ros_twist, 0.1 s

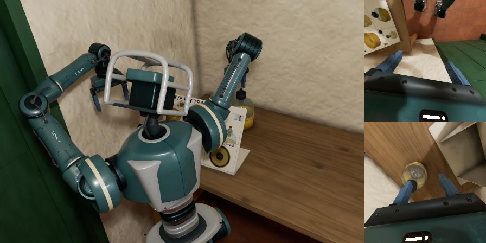R 285 -595 273, 0 -1 -100, 3 100 -1, 70. L 363 -9 422, 0 0 -100, 0 100 0, 110. Base. Camera -754 377 1071, 70 -44 -56, -58 -80 -11

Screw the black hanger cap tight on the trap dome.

right_twist: {linear: {x: -0.006, y: 0.009, z: -0.001}, angular: {x: 0.00, y: 0.00, z: 0.00}}
right_gripper: {position: 0.070}
left_twist: {linear: {x: 0.000, y: 0.000, z: 0.000}, angular: {x: 0.00, y: 0.00, z: 0.00}}
left_gripper: {position: 0.110}
cmd_vel: {linear: {x: 0.000, y: 0.000}, angular: {z: 0.00}}
